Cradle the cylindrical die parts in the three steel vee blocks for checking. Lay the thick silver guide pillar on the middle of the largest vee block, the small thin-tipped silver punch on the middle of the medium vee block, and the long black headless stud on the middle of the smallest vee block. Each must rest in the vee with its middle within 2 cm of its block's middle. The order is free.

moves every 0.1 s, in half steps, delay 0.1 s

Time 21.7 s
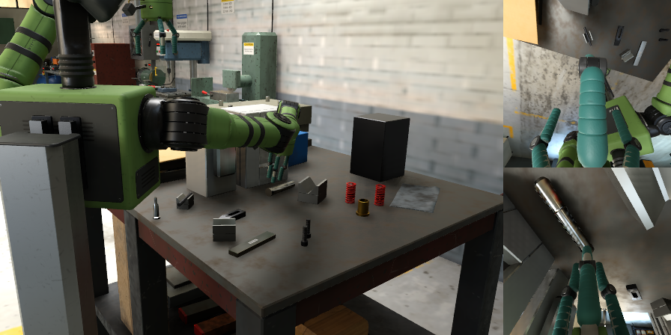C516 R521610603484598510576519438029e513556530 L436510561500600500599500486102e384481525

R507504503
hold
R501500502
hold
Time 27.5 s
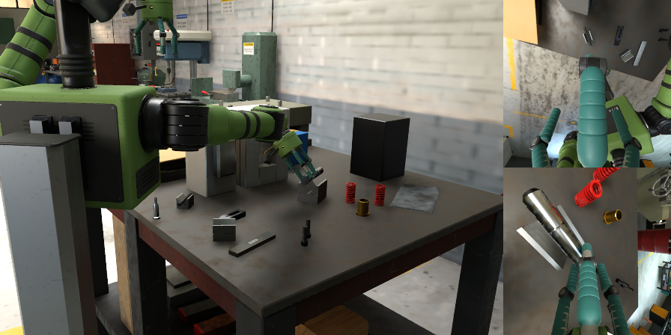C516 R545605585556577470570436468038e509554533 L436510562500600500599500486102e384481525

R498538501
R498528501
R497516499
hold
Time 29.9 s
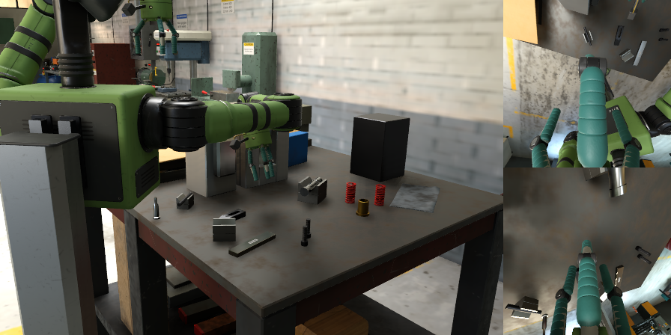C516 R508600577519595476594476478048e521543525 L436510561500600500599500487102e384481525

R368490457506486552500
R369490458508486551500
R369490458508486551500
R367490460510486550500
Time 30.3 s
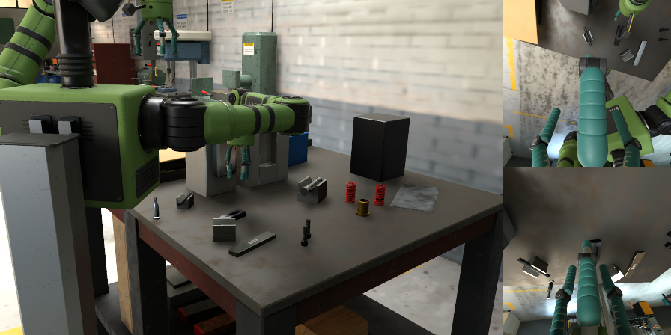C516 R489599570495598480599502484048e525545520 L436510561500600500599500486102e384481525

R367492460511488552500
R367494460513488551500
R369494458513488551500
R369494458514486550500
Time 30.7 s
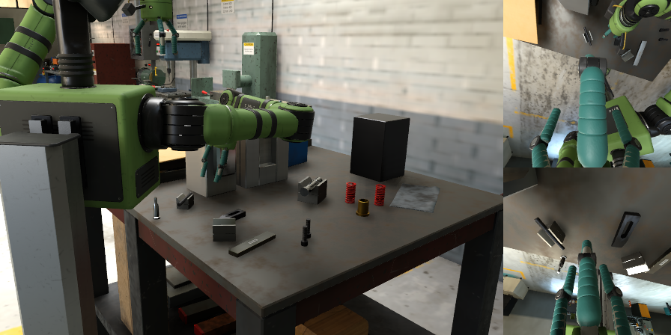C516 R469598564471595484596528492048e527548517 L436510561500600500599500486102e384481525

R368496457514486550500
R369498458516488549500
R374500460516490549500
R389502465516492544500
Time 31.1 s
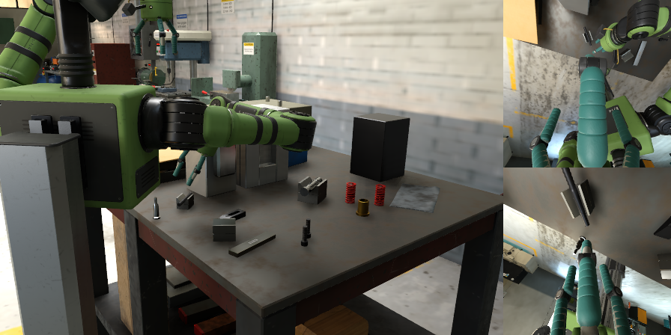C516 R450597557450586488586550502048e528554515 L436510561500600500599500487102e384481525

R407506470513492537500
R434508480510494527500
R459508487506496517500
R481504495
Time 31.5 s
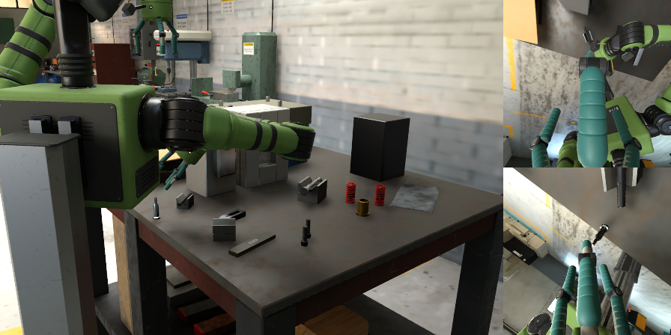C516 R436598553435576491575565509048e527560514 L436510561500600500599500486102e384481525

hold
hold
hold
R489528497500500500485
R481554495
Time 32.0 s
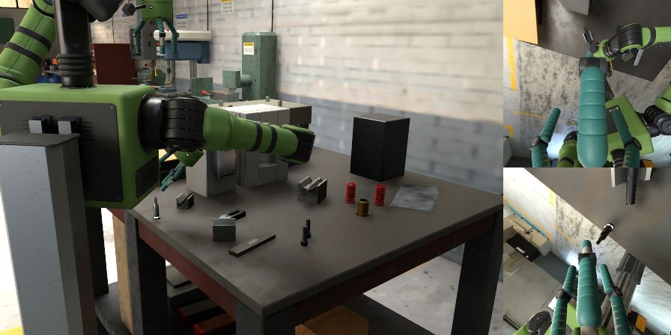C516 R435598552434574491574567510048e527561513 L436510561500600500599500486102e384481525

R474570495
R475566497
R483548499
hold
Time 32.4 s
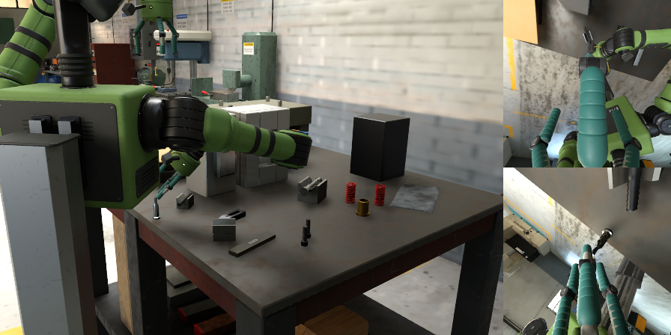C516 R431608552434574491574567510033e524566514 L436510561500600500599500487102e384481525

hold
hold
hold
hold
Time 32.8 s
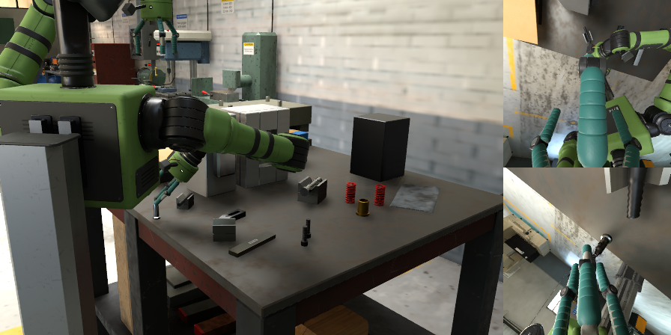C516 R431610552434574491574567510033e524567514 L436510561500600500599500487102e384481525

R500500500500500500467
hold
hold
hold
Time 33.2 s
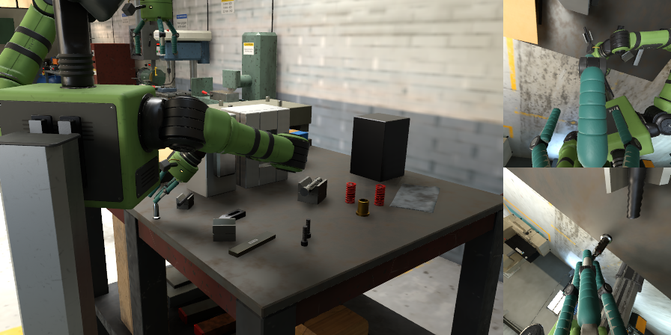C516 R431610552434574491574567510013e524567514 L436510561500600500599500487102e384481525

hold
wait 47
R500480500
R501464497500500496500
R507454493501500486500
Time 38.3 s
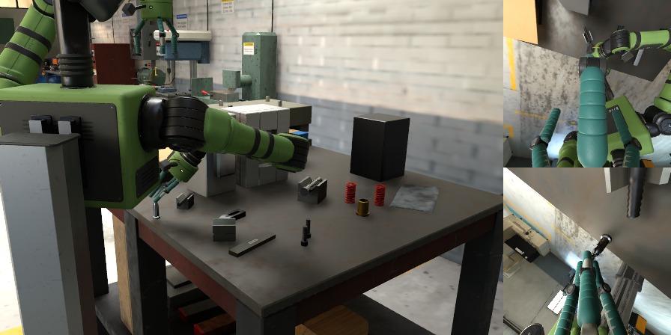C516 R431609552434574491574567510012e524567514 L436510561500600500599500486102e384481525

R515458486501500471500
R526470477504500460500
R534480472504502453500e494442529
R542488465504502449500e492446529
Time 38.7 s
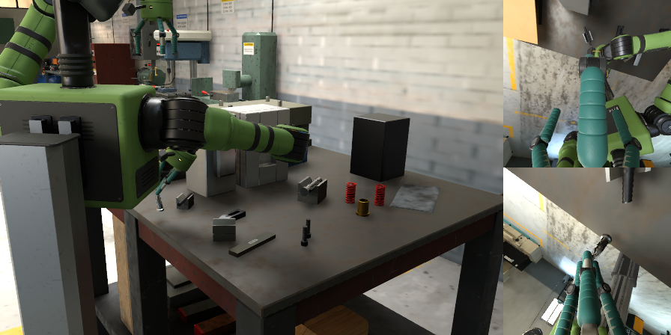C516 R433603550445583492582556510012e524562517 L436510561500600500599500487102e384481525

R545492463503502447500
R547498462503502447500
R548500463503502447500
R548502463503500447500
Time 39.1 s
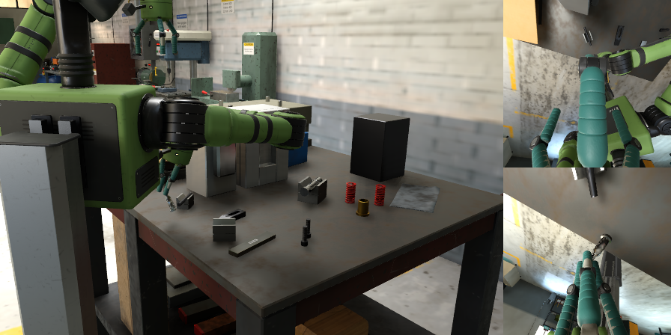C516 R440602544469595495594531510012e523554521 L436510561500600500599500486102e384481525

R547504462504500446500
R547504462504500446500
R547506462504502446500
R547506462505502447500
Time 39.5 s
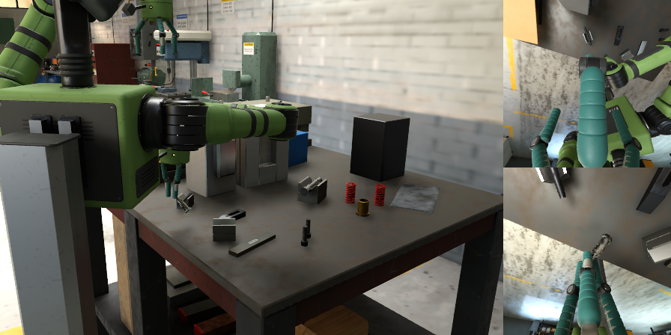C516 R448603538500600497599500510012e517549528 L436510561500600500599500487102e384481525

R545506463505502447500e449468543
R545506463505500447500e446454545
R545506463504500446500e438446548
R545508463503500447500e431450545
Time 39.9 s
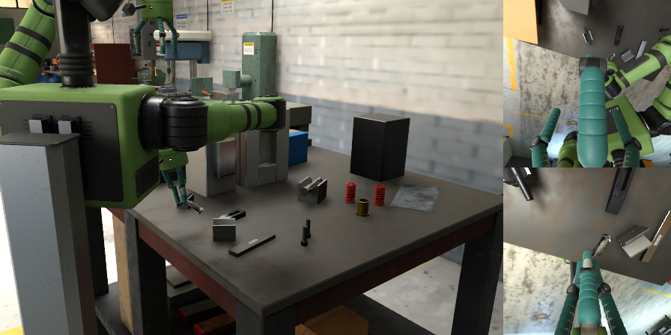C516 R454604533523597500597477509012e511545532 L436510561500600500599500487102e384481525

R545508463504502446500e422452545
R546508465505502447500e415456541
R546508465505502447500e411464538
R545510463505502447500e403470536
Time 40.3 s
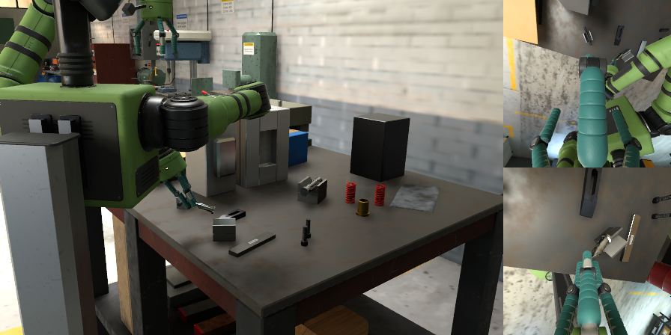C516 R461605527549587502587451508012e500538539 L436510561500600500599500487102e383480525

R545510463505502447500e396476533
R542512465505500447500e392486531
R539514469505500450500e391492525
R530516477504500457500e403506517
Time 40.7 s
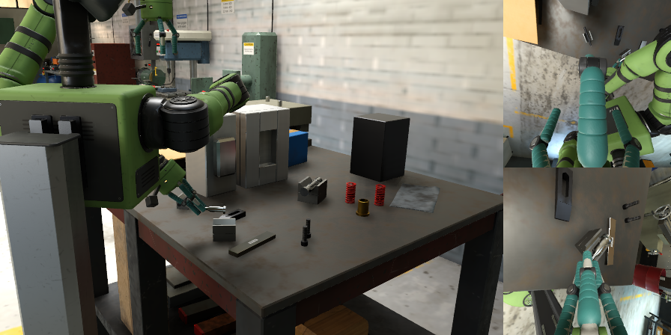C516 R468608521573568504568427505012e481534545 L436510561500600500599500486102e384481525

R522514482503500467500e420508511
R514512489504500479500e448510506
R507506493e469504503
R503504498500500496500
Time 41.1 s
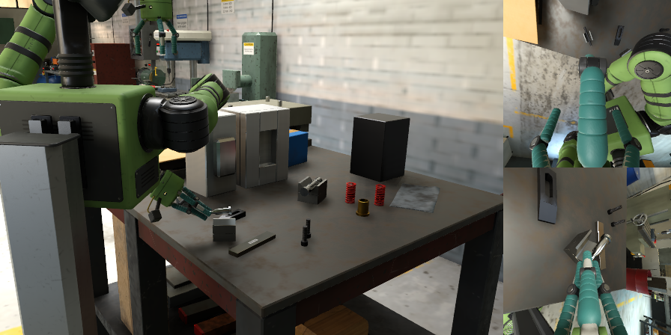C516 R471609519582557506557418504012e472535546 L436510561500600500599500486102e384481525

hold
R500500500
hold
hold
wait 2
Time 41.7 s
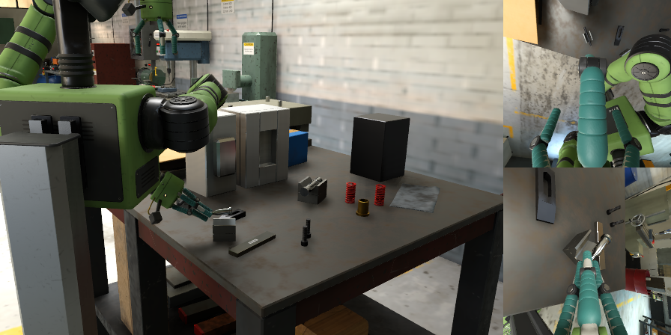C516 R471610519583556505556417504012e471535547 L436510561500600500599500487102e384481525

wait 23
R500520500501500494500
R500540500500502493500
R500554500
R499554498500500496500
R499544498
